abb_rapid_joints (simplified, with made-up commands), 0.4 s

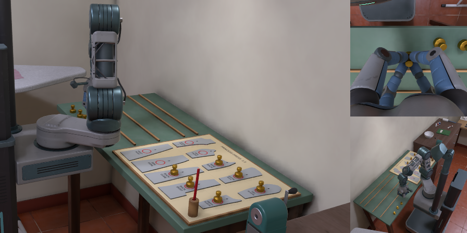R joints 46 -116 5 124 0 50 26, 278 168 46, 0 0 -100, 71 70 0, 11, tips 0 -14 157, 15 0 157, 0 16 157, -15 0 157. Torso joints 501. Base. Camera -473 -1566 770, 50 79 -35, 86 -51 7
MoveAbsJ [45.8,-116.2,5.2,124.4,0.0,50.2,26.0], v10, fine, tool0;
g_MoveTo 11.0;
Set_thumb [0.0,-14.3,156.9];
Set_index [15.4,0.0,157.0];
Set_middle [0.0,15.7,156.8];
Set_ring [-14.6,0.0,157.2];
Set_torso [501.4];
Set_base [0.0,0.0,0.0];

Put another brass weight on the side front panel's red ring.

MoveAbsJ [53.3,-106.5,-0.9,128.8,0.0,52.1,8.9], v300, fine, tool0;
g_MoveTo 0.0;
Set_thumb [0.0,-6.6,153.1];
Set_index [3.3,0.0,150.8];
Set_middle [0.0,3.8,149.9];
Set_ring [-1.6,0.0,150.2];
